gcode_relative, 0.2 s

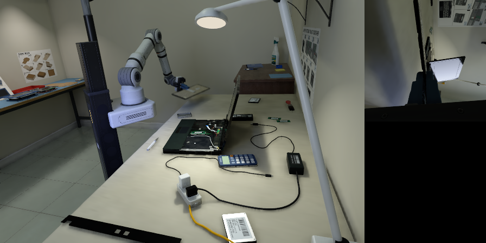R 508 74 106, 14 -97 -21, 12 -20 97, 3. Base. Camera -404 -1427 505, 46 82 -35, 85 -52 -9

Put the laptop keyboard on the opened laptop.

G91 G1 X-12.4 Y-36.6 Z19.6 A6.9 B3.1 C-9.3 S0.4
